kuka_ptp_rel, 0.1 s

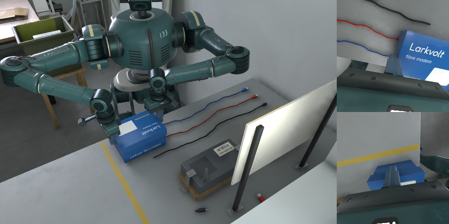R joints 108 59 -118 126 -89 74 140, 357 -229 82, -1 2 -100, -97 -24 1, 0. L joints 94 11 -99 115 -89 82 -63, 307 -19 89, -1 2 -100, 24 -97 -2, 0. Torso joints 331. Base. Camera 1089 -226 855, -71 22 -67, 31 95 -1

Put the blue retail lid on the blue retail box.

R: PTP_REL {A1 -0.43, A2 0.09, A3 -0.22, A4 -0.02, A5 -0.55, A6 -0.33, A7 0.01}
L: PTP_REL {A1 -0.31, A2 -0.19, A3 -0.35, A4 -0.14, A5 -0.44, A6 -0.26, A7 0.10}
L: GRIP(0.2)
